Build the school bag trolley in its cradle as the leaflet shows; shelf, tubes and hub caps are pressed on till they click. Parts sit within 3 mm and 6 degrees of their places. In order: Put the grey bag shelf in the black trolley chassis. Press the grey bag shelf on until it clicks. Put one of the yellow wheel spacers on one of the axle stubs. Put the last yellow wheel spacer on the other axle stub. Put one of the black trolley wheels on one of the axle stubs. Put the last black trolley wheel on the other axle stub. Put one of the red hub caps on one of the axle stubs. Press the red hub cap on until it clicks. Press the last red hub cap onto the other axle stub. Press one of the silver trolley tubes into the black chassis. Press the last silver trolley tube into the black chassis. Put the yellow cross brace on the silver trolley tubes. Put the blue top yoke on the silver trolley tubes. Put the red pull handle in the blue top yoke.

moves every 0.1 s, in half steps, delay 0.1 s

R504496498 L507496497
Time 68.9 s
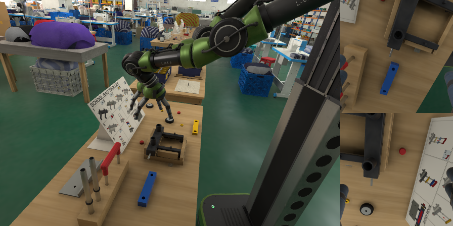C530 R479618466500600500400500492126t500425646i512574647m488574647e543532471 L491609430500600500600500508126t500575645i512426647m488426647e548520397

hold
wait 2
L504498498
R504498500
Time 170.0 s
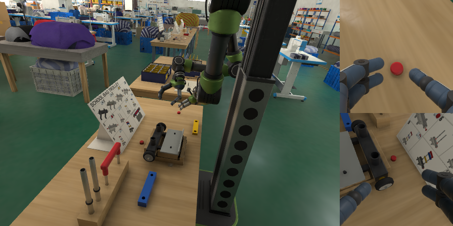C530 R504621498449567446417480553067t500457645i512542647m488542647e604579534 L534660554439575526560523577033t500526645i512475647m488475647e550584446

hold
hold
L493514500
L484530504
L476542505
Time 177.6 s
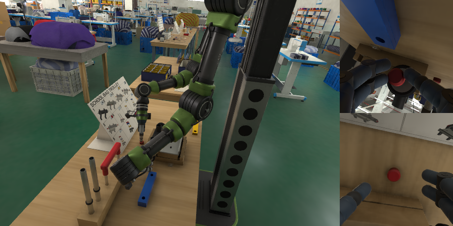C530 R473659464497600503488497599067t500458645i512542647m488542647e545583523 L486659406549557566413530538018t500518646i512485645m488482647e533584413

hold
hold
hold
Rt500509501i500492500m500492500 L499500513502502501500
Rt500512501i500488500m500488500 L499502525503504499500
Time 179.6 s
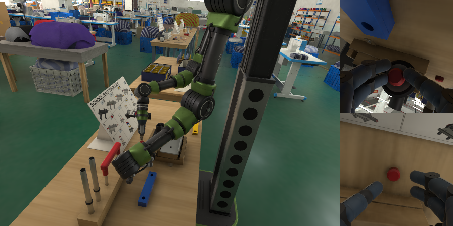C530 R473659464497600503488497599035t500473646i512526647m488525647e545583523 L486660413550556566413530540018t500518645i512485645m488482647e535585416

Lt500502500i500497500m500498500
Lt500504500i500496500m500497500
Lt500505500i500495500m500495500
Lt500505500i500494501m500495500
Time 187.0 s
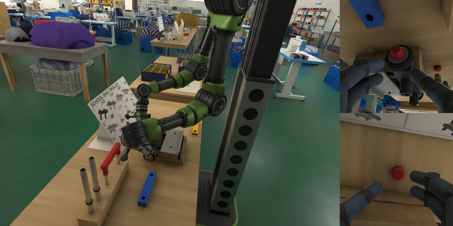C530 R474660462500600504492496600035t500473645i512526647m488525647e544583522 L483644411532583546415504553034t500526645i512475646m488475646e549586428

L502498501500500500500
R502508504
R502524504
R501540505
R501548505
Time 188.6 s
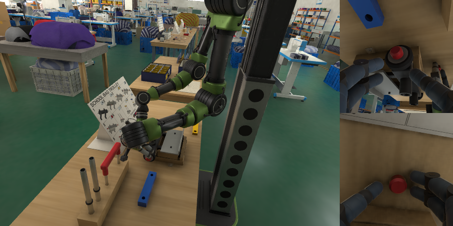C530 R474670463500600503492497600035t500473645i512526647m488525647e541582520 L483644411532583546415504553034t500526645i512475646m488475646e549586427

Rt500505500i500494500m500494500
Rt500506500i500494500m500494500
Rt500507500i500494500m500494500
Rt500506500i500494500m500494500
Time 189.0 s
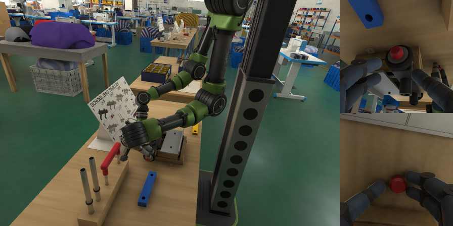C530 R474670463500600503492497600025t500478646i512520647m488519647e541582520 L483644411532583546415504553039t500529645i512472646m488473647e549586427

Rt500506500i500494500m500494500
Rt500502499i500499499m500498499
Rt500512495i500492496m500492496
Rt500521490i500485493m500485493
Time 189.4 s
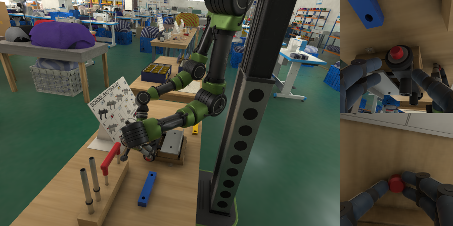C530 R474670462500600503492497600017t500481647i512515648m488515648e541582520 L483644411532583546415504553039t500529645i512472646m488472647e549586428

Rt500527486i500479491m500479491
Rm500480491
R502492501t500524488 L500494507499504506500
R502480501i500479491m500480491 L491486518499510518500
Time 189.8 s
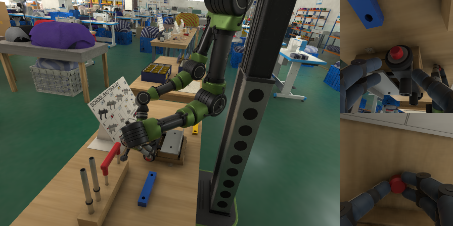C530 R474670463500600503492497600013t500484644i512515646m488514646e541582520 L483644411532583546415504553039t500529645i512472646m488472647e549586428

R501460503498496503500t500523489 L485478529499518530500
R498440503495490509500 L481474535497522536500
R499422506491484515500 L480474537497522540500
R498412508486476524500 L479476536497522540500
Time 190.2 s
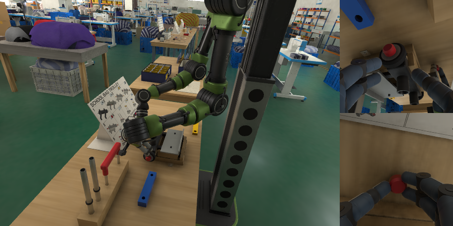C530 R474666463498600503490497599013t500485644i512515646m488514646e543582521 L481642415525587543420494559040t500529645i512472646m488472647e552586429

R501410514483470529500 L479478536497522540500
R502412520482468534500 L477480535496522542500
R506418525481466535500 L479482536498522543500
R509426528479466536500 L478484533498522543500
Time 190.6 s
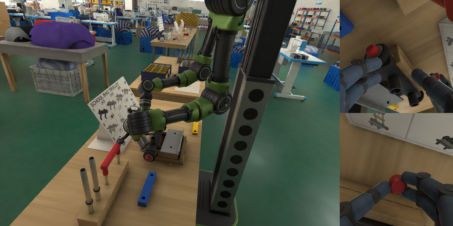C530 R473652464484599493476503597013t500485644i512515646m488514646e552585527 L477639420510592539430479569040t500529645i512472646m488472647e556586432

R513434533479466536500 L478486533499522541500
R518440536479466536500 L478488533497522540500
R520448540480466537500 L479490532496522542500
R524456542480466537500 L479492532496522542500
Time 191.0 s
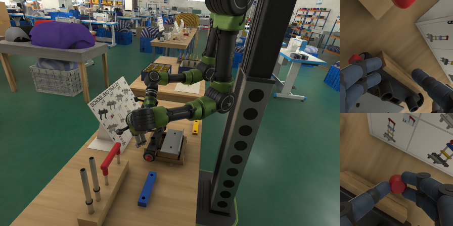C530 R474641469468592478458507590013t500485644i512515646m488514646e562586533 L472637425494593537445466577040t500529645i512472646m488472647e560585434

R526464543480468537500 L478494529496522542500
R529470545480468537500 L478494529496522542500
R531476546479468536500 L478496529496522542500
R535482547479468536500 L477496526496520542500
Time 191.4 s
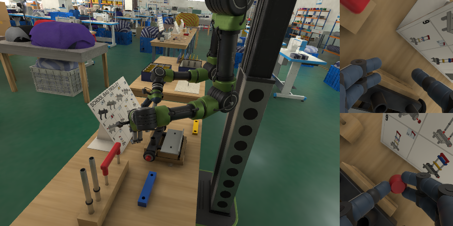C530 R477635475456581461441507580013t500485644i512515646m488514646e573586538 L468636430478591536464458583040t500529645i512472646m488472647e563585435

R537490548480468537500 L477498526496520542500
R537496548480468537500 L477498526496520542500
R537502548479468539500 L478500524496520542500
R540510547479468539500 L477502523496520542500
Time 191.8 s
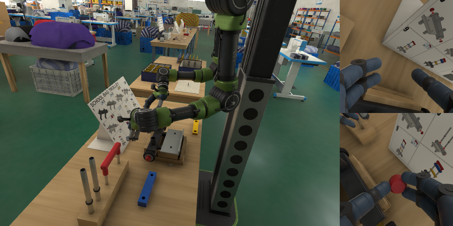C530 R482632482450567444427502568013t500485644i512515646m488514646e582585538 L464635434462585537484454587040t500529645i512472646m488472647e565585435

R541516545479468539500 L478502522496520542500
R540522542480468537500 L476502521496522542500
R538528541480468537500 L478502522496522542500
R539534540480468537500t500522490i500478490 L476504521496520542500
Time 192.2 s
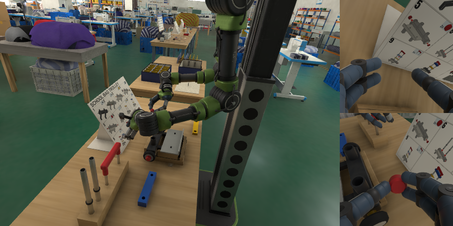C530 R488634489449549429417493555013t500485644i512515646m488514646e585585535 L460635438448575541504455589040t500529645i512472646m488472647e565585435

R539540537481468540500 L477504519496520542500
R538546534481468540500 L478504517494520541500
R535552530482468538500 L479502516493520543500
R533558527482470538500 L477502514493520543500
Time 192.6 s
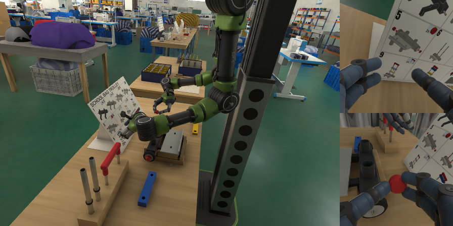C530 R494639495455530416411480541013t500484644i512515646m488514646e581585532 L456636441437564545524460589040t500529645i512472646m488472647e563585433

R532564521482470538500 L477502514493520543500
R529570517482468538500 L477502514494520541500
R526574511482468538500 L478502513494520541500
R523578504484468539500 L478500510494520541500
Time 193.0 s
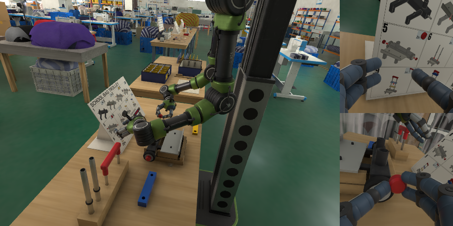C530 R499649498465512407411465529013t500484644i512515646m488514646e570586534 L452636443430550550541471586040t500529645i512472646m488472647e559586431

R518564501488474532500 L482500508496516535500
R514542499 L488500504496510523500
hold
hold
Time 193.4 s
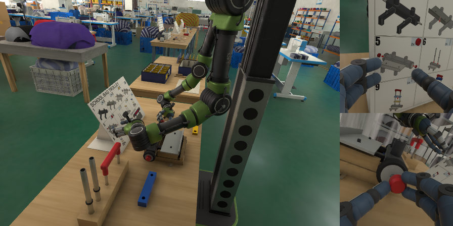C530 R502659499477499403415451520013t500484644i512515646m488514646e552585540 L448636445426537556553483583040t500529645i512472646m488472647e554586429

Rm500479490
hold
R500500500500500500500
hold
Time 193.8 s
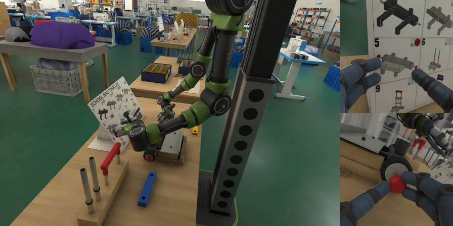C530 R503660499479499402415450519013t500484644i512515646m488514646e551585540 L448636445426536556554484582040t500529645i512472646m488472647e554586429

hold
hold
R499498486497502501500
R497498470495506501500
